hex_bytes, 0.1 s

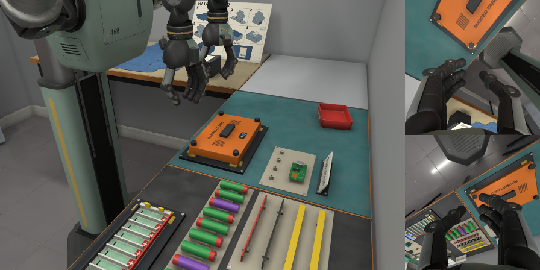R -50 301 709, 1 100 1, 76 -1 64, 25, tips 0 -22 145, 23 20 147, 0 20 147, -23 20 147. L 41 304 907, 0 100 0, -98 0 -18, 25, tips 0 22 145, 23 -20 146, 0 -20 146, -23 -20 146. Base. Camera 467, -1 50 86, 100 1 0

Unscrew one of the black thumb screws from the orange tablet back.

7FC7FC801800800800CC5800800800800800800800800800800800800805801800800800800CC28008008008008008008008008008008008008A17CB80E
